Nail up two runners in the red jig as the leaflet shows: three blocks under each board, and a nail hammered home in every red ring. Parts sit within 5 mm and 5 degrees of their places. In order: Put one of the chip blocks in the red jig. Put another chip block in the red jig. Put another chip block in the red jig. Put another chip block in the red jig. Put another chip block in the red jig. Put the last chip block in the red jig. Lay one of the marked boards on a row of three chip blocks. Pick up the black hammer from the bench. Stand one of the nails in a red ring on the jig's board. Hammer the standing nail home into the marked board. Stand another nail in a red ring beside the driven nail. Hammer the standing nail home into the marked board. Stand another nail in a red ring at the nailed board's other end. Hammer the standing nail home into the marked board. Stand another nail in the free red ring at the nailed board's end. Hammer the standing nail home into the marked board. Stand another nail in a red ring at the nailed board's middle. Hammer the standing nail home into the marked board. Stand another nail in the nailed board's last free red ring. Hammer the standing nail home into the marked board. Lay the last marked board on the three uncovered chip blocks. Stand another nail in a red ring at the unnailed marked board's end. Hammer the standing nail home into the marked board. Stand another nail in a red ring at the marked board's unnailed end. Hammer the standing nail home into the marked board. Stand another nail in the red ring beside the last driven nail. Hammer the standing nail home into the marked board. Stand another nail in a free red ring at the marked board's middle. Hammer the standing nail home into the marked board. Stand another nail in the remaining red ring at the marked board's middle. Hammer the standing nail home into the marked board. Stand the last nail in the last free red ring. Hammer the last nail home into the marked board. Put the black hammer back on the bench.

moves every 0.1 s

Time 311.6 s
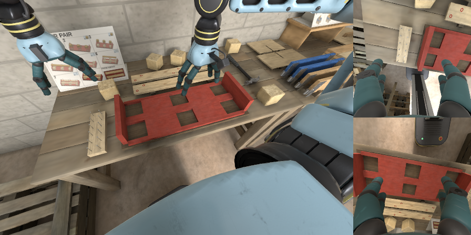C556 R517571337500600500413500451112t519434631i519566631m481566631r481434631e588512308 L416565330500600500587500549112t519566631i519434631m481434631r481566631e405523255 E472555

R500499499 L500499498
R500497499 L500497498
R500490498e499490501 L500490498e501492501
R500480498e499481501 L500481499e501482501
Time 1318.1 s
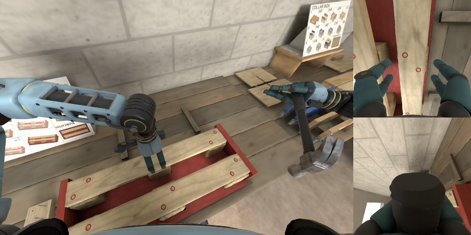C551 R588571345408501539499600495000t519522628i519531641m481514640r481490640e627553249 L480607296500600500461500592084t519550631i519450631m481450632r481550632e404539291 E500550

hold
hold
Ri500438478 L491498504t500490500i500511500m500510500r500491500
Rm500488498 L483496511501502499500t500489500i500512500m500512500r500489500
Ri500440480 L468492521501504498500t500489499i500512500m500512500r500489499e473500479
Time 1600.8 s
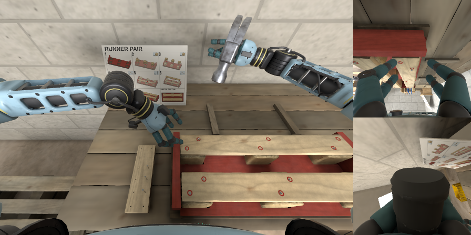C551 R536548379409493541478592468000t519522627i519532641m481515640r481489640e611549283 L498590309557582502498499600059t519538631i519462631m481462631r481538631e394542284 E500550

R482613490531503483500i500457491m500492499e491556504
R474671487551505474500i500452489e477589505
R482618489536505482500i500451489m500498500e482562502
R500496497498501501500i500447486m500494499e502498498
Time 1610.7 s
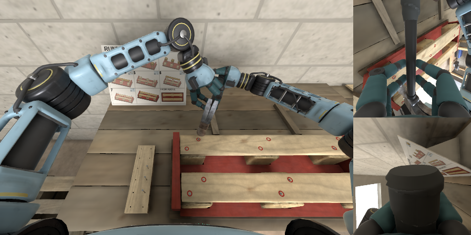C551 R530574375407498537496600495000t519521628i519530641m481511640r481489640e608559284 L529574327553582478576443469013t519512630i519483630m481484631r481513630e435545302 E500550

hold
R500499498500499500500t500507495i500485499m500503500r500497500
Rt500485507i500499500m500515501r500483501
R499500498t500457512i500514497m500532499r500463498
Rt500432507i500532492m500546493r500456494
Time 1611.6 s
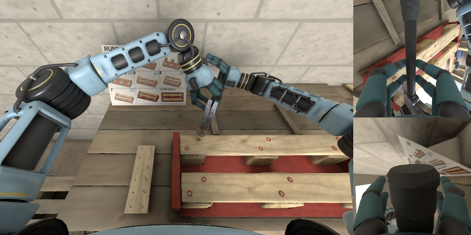C551 R530574375407498537496600495111t519437633i519564632m481560634r481437633e608559284 L529574328553582478576443469012t519512630i519483630m481484631r481512630e435545302 E500550

Rt500497498
R500499501501500499500
R500498504502500499500 Lt500478488m500538475
R501497510504499498500
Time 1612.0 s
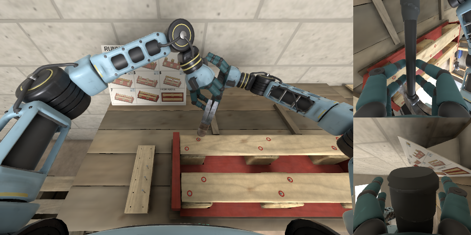C551 R531574376407498536496600496112t519435631i519566631m481566631r481434632e608559285 L529574328553582478576443469013t519512630i519483630m481484631r481512630e435545302 E500550

R502495516506499496500
R502495516506499496500
R501497510
R500498503
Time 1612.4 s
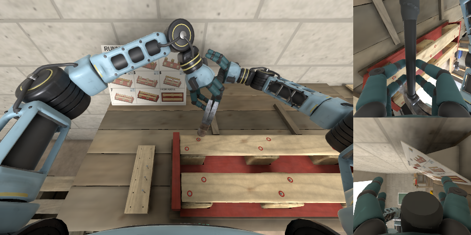C551 R532573381406499535500600502112t519434631i519566631m481566631r481434632e603559288 L529574328553582478576443469012t519512630i519483630m481484631r481513630e435545302 E500550

hold
hold
hold
Rt500505502i500497501m500497502r500503501
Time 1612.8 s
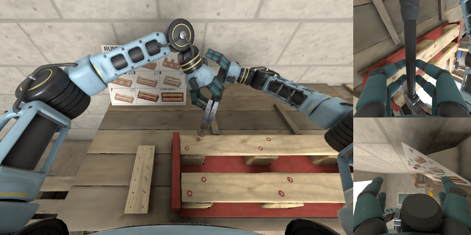C551 R532573381406499535500600502112t519435631i519566631m481566631r481434632e603559289 L529574328553582478576443469012t519512630i519483630m481484631r481513630e434545302 E500550

Rt500529509i500484506m500485506r500512505
Rt500557507i500466509m500467509r500529509
Rt500577494i500453507m500458508r500548507
Rt500571480i500461503m500459503r500545503
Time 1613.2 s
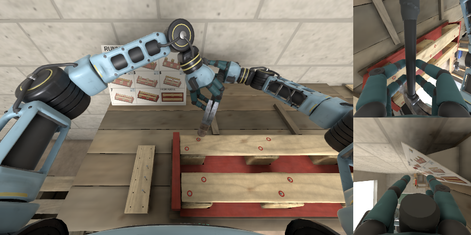C551 R532573381406499535500600502012t519502636i519530640m481533641r481468641e603559289 L529574328553582478576443469012t519512630i519483630m481483631r481513630e434545302 E500550

Rt500548477m500475501r500530500
hold
Ri500484499m500495500r500506499
Rt500520483m500492499
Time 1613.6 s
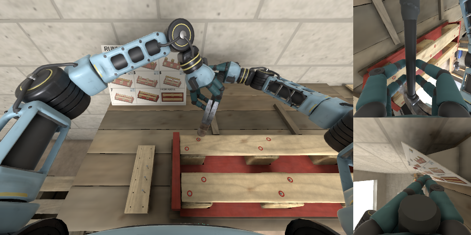C551 R532573381406499535500600503000t519520629i519530641m481518641r481489640e603559289 L529574328553582478576443469012t519512630i519483630m481484631r481513630e434545302 E500550

Rt500520483i500480499 Lt500479489i500536478
Rt500523481i500477498m500491499
Rt499525479i500474498
Rt499526477i500473497m500493499
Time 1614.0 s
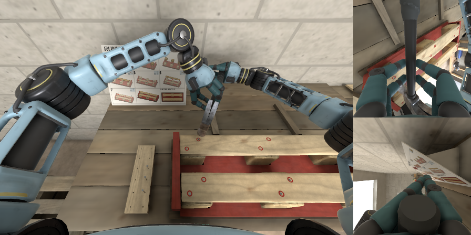C551 R532573381407499535500600504000t519521628i519531641m481514640r481490639e603559288 L529574328553582478576443469012t519512630i519483630m481484631r481513630e434545302 E500550

Ri500471497
Rt500529473i500469496
Ri500466495m500493498
Rt500532469i500464494
Rt500531470i500461493m500493498
Rt500532468i500458492m500493498
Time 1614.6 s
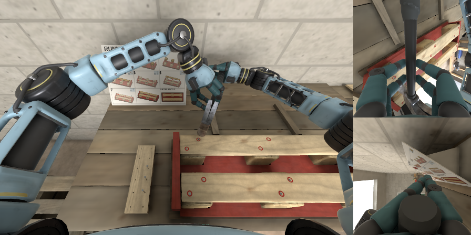C551 R532573381406499535500600504000t519522628i519532641m481508639r481490639e603559289 L529574328553582478576443469012t519512630i519483630m481484631r481512630e434545302 E500550

Rt500531469i500455491
Rt500532467i500453490
Rt500531468i500451488
Rt500533466i500449487
Rt500532467i500448486m500497500 Lt500479490m500539474
Rt499532466i500447486m500498500
Rt499533464i500447485
Rt499533465i500446485m500497499
Rt500534464i500446484
Ri500445484m500498499
Rt500534463i500445483m500497499
Rt500535461m500499500
Rt500534463
Rt500535461i500445482
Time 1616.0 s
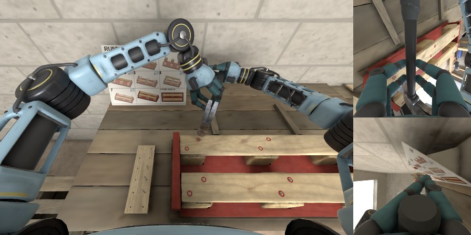C551 R532573381406499535500600503000t519521628i519530641m481509639r481490639e603559289 L529574328553582478576443469012t519512630i519483630m481484631r481513630e434545302 E500550

Rt500534463
Ri500444482m500496499
Rt500535461
Rt500534463i500444481
hold
Rt499535461m500496500
Rt499534463
Ri500444482m500498500
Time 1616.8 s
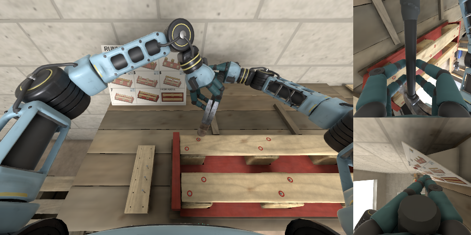C551 R532573381406499535500600504000t518521628i519530641m481511640r481490639e603559289 L529574328553582478576443469012t519512630i519483630m481484631r481513630e434545302 E500550

Rt500535461m500499500
Rt500534463i500444481m500498500
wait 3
Rt500535461i500444482
Rt500534463
Ri500444481m500495499
Rt500535461
Rt500534463
Rm500493498
Ri500444482m500493498
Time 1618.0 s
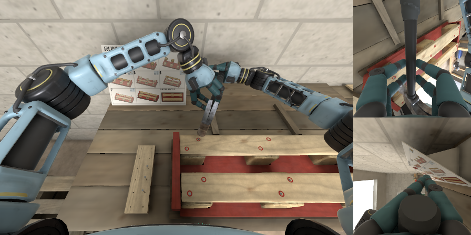C551 R532573381406499535500600504000t519521628i519530641m481511640r481490639e603559289 L529574328553582478576443469012t519512630i519483630m481484631r481513630e434545302 E500550

Rt500535461m500493498
Rt500534463i500444481m500494498
Rm500494498
Rt500535461
Rt500534463i500444482
Rm500498500
Rt499535461 Lt500480490i500536477m500539473
Rt499534463i500444481
Rm500498500
Rt500535461m500498500
Rt500534463i500444482m500499500
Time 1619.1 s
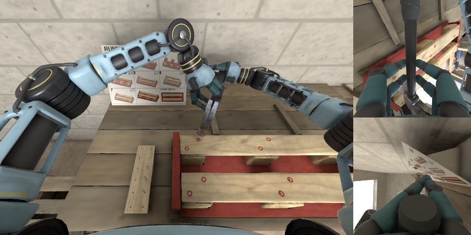C551 R532573381406499535500600504000t518521628i519530641m481508639r481490639e603559289 L529574328553582478576443469012t519512630i519483630m481484631r481513630e434545302 E500550

Rm500501500
Rt500535461 Lt500490496i500520491m500522489r500482491
Rt500534463i500444481 Lt500501500i500501500m500501500r500501500
Rm500498500 Lt500502500i500498500m500498500r500502500
Rt500535461i500444482m500497500 Lt500504500i500496500m500496500r500504500
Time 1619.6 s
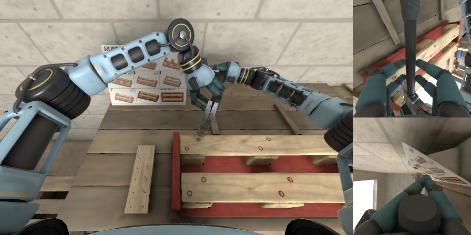C551 R532573381406499535500600504000t519521628i519530641m481512640r481490639e603559289 L529574328553582478576443469018t519514630i519480631m481480632r481515630e434545302 E500550

Rt500534463m500497500 Lt500512500i500491499m500491499r500511500
Lt500513501i500488500m500490499r500512501
Rt500535461 Li500488500m500494500
Rt500534463m500489498 Li500495500r500505500
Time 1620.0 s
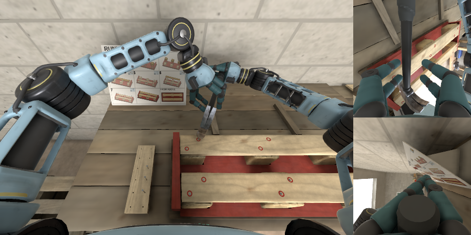C551 R532573381406498535501600507000t519521628i519530641m481518641r481490639e603560289 L529573327553582478576443469042t519527631i519468631m481472631r481526631e435545302 E500550

Rm500488498 Li500502500r500503500
Rm500488498
Rm500489498 L494494501i500504500
Rt500535461m500488498 L485484505
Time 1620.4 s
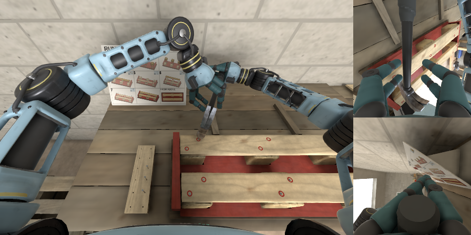C551 R532573381406498535500600507000t519521628i519530641m481516641r481490639e603560289 L528573328553582478576443469040t519527631i519471631m481472631r481528631e434545302 E500550

Rt499534463m500487497 L476474507499498500500t500511500i500491500m500490500r500510500
Rm500486497 L472470507498496501500
L475476503495492501500t500508500m500492500
Rm500488497 L481490497493487502500r500504500
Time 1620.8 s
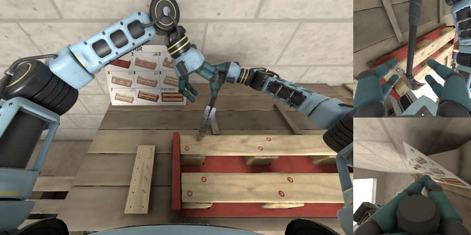C551 R532573381406498535500600507000t518521628i519530641m481512640r481490639e603560289 L520564330554582479578442476058t519538631i519463631m481463631r481536631e430541301 E500550

L486504491490483502500
Rt500534463 L489510489489480503500
L489511489488480502500
L489511489489480502500
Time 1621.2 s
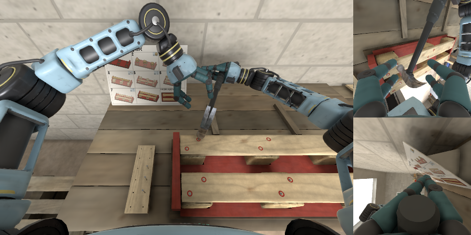C551 R532573381406498535500600507000t518521628i519530641m481509639r481490639e603560289 L516567327556580481582443503059t519538631i519462631m481462631r481537631e422542300 E500550

L489511488489480502500
L489511488489480503500e480501493
L489511488488480503500e482499493
L489511489488480503500
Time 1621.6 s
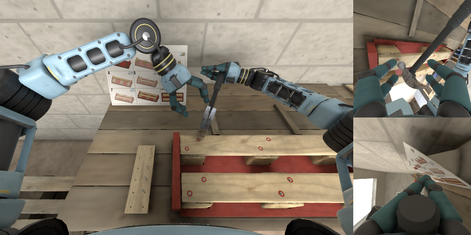C551 R532573381406498535500600507000t518521628i519530641m481509639r481490639e603560289 L513571323558580484579448531059t519538631i519462631m481462631r481537631e415543297 E500550

L489511489488480502500
L489511489489480502500
L489511489489480502500
L489511489489480503500
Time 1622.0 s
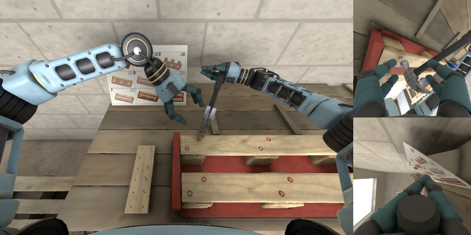C551 R532573381406498535500600507000t518521628i519530641m481509639r481490639e603560289 L510575321560579488571454554059t519538631i519462631m481462631r481537631e409543294 E500550

L490511489489480503500
L490510488489480503500
L490511488489481502500
L489511489489480502500
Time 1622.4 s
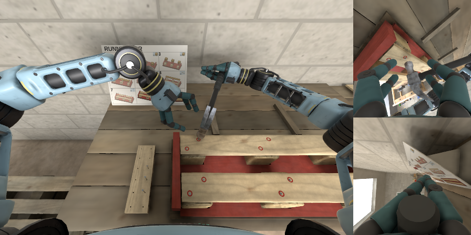C551 R532573381406498535500600507000t518521628i519530641m481509639r481490639e603560289 L506579317560579492554466577059t519538631i519462631m481462631r481537631e403543291 E500550

L489511489488480502500
Rm500492498 L489511489488480503500
L490511489488481503500
Rt501534463 L490511489489480503500
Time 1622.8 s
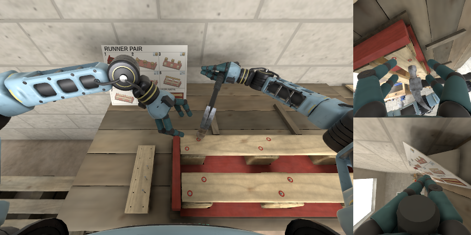C551 R532573381406498535500600507000t518521628i519530641m481509639r481490639e603560289 L503584313560580496534480592059t519538631i519462631m481462631r481537631e399543288 E500550

R500500498494500501500 L490510489489480502500
R501504498492501501500 L490511488489480502500
R502510498490502502500m500491498 L490511488489480502500e492495492
R504518498486504503500t500534463 L490511489489480503500
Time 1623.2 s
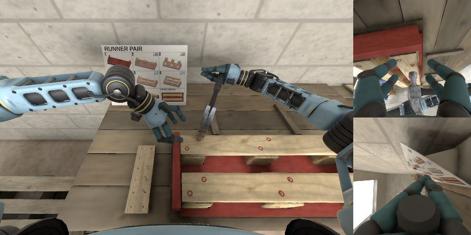C551 R532575381407498536500600504000t519521628i519530641m481509639r481490639e603561288 L500587310559581499513492599059t519538631i519462631m481462631r481537631e396542284 E500550

R504518498486504504500 L492508491491484502500
R503511498m500492498 L495505494494491502500
hold
R499499498t499534463
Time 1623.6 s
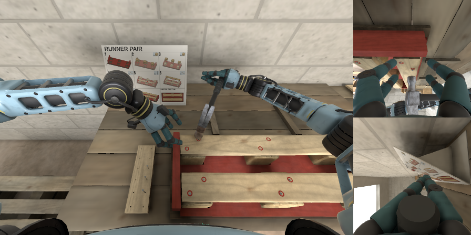C551 R534580381408498540497600497000t519521628i519530641m481510639r481490639e604563287 L498590308557582500498501600059t519538631i519462631m481462631r481537631e394541283 E500550

Rm500491498
Ri500444481
R499488499494500502500m500490498
R499469502494500504500i500444482m500491498e500484503
R504425506481499510500e502462504
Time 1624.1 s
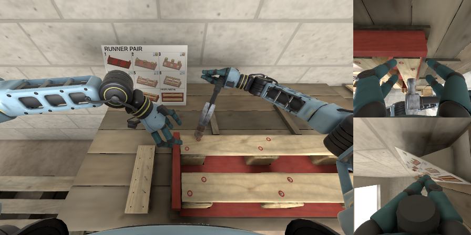C551 R533577382408497540495600496000t518521628i519530641m481512640r481490639e604561287 L498590308557582500499501600059t519538631i519462631m481462631r481537631e394541283 E500550

R514368512460496519500e495435507
R512395507465497516500i500444481m500488498e496447505
R497504496497500500500t500534462e499500501 Le501500501
R481626486534504482500m500490498e496561500
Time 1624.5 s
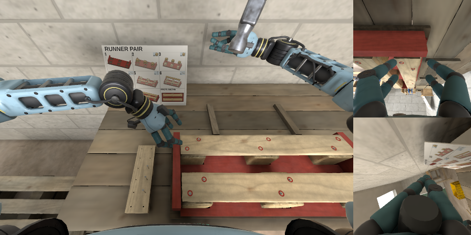C551 R536547385408495538483594471000t518521628i519530641m481505639r481490639e605547289 L498590308557582500499501600059t519538631i519462631m481462631r481537631e395541284 E500550

R473691484556506473500t500534462i500444482m500502501r500501500e480599500
R481634487540505481500t500534462m500506501e483569497
R500498497497501500500t500535461r500501500e503499498
R517374507460497516500m500502500e518433500
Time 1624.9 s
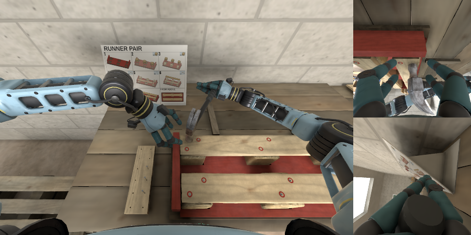C551 R530591380409496540501599512000t519522628i519531641m481508639r481487640e601569287 L498590308557582500499501600059t519538631i519462631m481462631r481537631e394541282 E500550

R527310513443495525500e510403503
R518366507i500457490
R499497496495500501500i500466494m500488498
R481625487535504483500i500462493m500490498
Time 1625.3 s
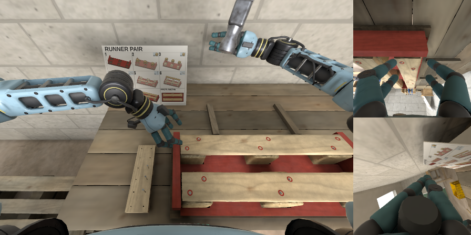C551 R537545385408496538482593467000t519522628i519531641m481515641r481490640e605547289 L498590308557582500499501600059t519538631i519462631m481462631r481537631e394541284 E500550

R474691484558506473500i500458492m500496499e480599499
R482633486541505480500i500454491m500501500
R500498497499501500500i500452490
R515373506461497516500i500449488
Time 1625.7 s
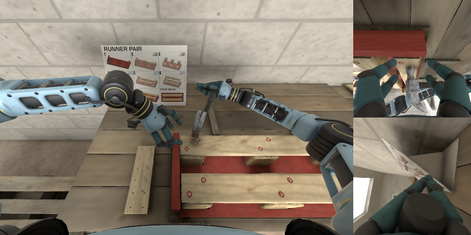C551 R530592380409496540501599511000t519524627i519534641m481510640r481487640e601569287 L498590308557582500499501600059t519538631i519462631m481462631r481537631e394541282 E500550

R527309514443495526500i500447487e510403504
R519365508458496519500i500445485
R501496496496500500500i500444483m500488499
R481624486535504482500i500443483m500491499e497560499
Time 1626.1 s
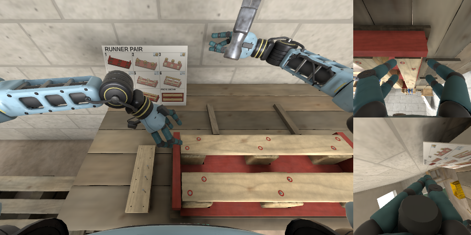C551 R536548385408496538483594470000t519523627i519532641m481512640r481490640e605547289 L498590308557582500499501600059t519538631i519462631m481462631r481537631e395541284 E500550

R473691483557506473500i500443482m500497499e480598500
R481632486541505481500i500443482
R499498497499501500500
R516373507462497516500
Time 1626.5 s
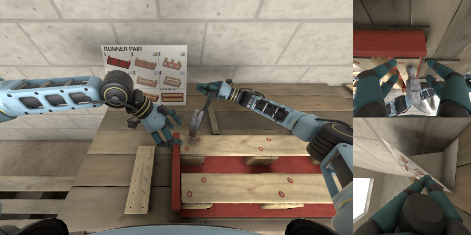C551 R530592380409496540501599511000t519522627i519531641m481510639r481487640e601569287 L498590308557582500499501600059t519538631i519462631m481462631r481537631e394541282 E500550

R526308513443495525500i500443481m500501500e511403503
R519365507458496519500m500493499e502431503
R500496496496500500500i500455489m500487498e500495500 Le501502501
R482624487536504482500i500453488m500493499e496563500
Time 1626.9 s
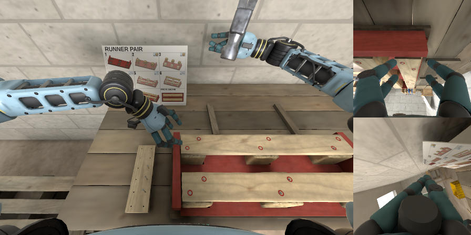C551 R536548384408496538483594469000t519522627i519531641m481510639r481490640e605547289 L498590308557582500499501600059t519538631i519462631m481462631r481537631e395541284 E500550

R474690484558506473500i500450487m500499500e480599500
R482632486541505481500i500447485m500502501
R499498497499501500500i500445484
R516373507461497516500i500444484
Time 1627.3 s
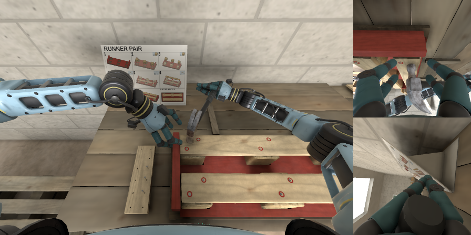C551 R530592380409496540501599512000t519523627i519532641m481511640r481487640e601569287 L498590308557582500499501600059t519538631i519462631m481462631r481537631e394541282 E500550

R526309513443495525500i500443483e511403503
R519364507458496519500m500495499e502431503
R500496496496500501500e500494500 Le501501501
R482624487535504483500i500444482m500492499e496561499
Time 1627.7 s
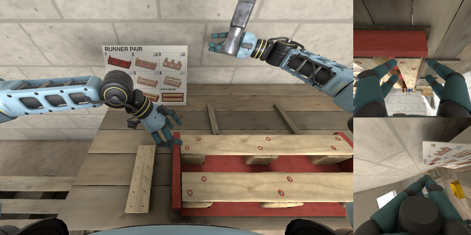C551 R536548384408496538483594470000t519522628i519531641m481514640r481490640e605547289 L498590308557582500499501600059t519538631i519462631m481462631r481537631e395542284 E500550

R474691483557506473500m500495499e481598499
R482632486541505481500i500443482
R499498497499501500500m500498500
R516373507462497516500m500499500
